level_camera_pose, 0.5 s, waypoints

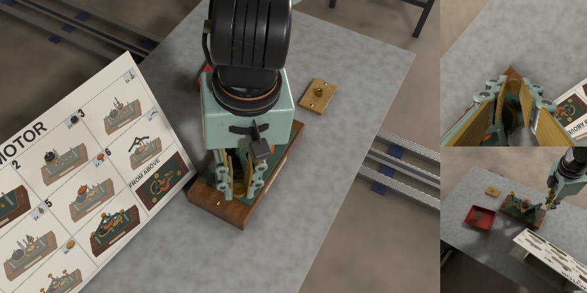R 34 686 409, -1 100 -1, -100 -1 -9, 24. Camera 834, 0 81 58, 100 0 0
R509672352499600499400499491024

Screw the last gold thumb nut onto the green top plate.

R514668361500600500406500467018
